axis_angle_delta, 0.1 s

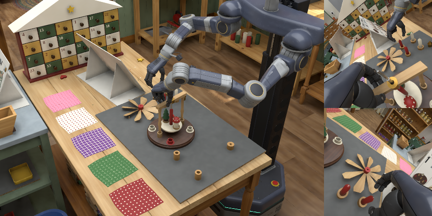R 469 -302 112, 0 1 -100, 100 -7 0, 44, tips 14 17 125, 24 76 126, 6 76 125, -10 40 66, -22 39 59. L 602 -22 211, -5 0 -100, -19 98 1, 16, tips 14 -29 124, 24 -60 125, 6 -60 125, -10 -43 56, -22 -42 51. Base. Camera 1349 1079 1166, -44 -67 -60, -83 55 0

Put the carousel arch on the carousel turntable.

right position: 0.2 0.0 -1.6; rotation: -0.52 0.47 -0.71 0.7; gripper: 3.3; thumb: 0.1 0.6 0.0; index: 0.0 -0.6 0.0; middle: 0.0 -0.5 0.0; ring: 0.0 0.0 0.0; little: 0.1 0.0 -0.1
left position: 0.0 0.1 -0.1; rotation: -0.61 0.71 0.36 0.1; gripper: 0.2; thumb: 0.0 -0.7 -0.2; index: 0.0 0.3 -0.1; middle: 0.0 0.4 -0.2; ring: 0.0 0.1 0.0; little: 0.1 0.1 0.1
base: 0.0 0.0 0.0
